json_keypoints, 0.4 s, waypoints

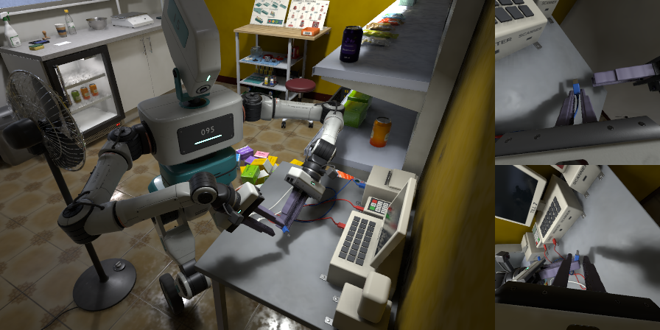R 494 11 107, 22 68 -70, -22 -67 -71, 28. L 477 58 70, 20 -74 -64, -22 -67 71, 14. Base. Camera 973 -397 745, -69 46 -56, 56 83 -2
{"right": {"points": [467.6, -69.8, 191.8, 499.3, 27.4, 124.4, 488.9, -4.7, 90.4]}, "left": {"points": [453.1, 146.6, 147.3, 472.8, 46.5, 82.0, 480.3, 69.3, 58.1]}, "base": [0.0, 0.0, 0.000]}

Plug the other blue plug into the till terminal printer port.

{"right": {"points": [447.8, -203.0, 234.6, 477.7, -125.8, 144.5, 474.1, -167.1, 120.6]}, "left": {"points": [523.3, 49.4, 171.0, 580.0, -14.3, 86.0, 577.8, 2.0, 74.7]}}
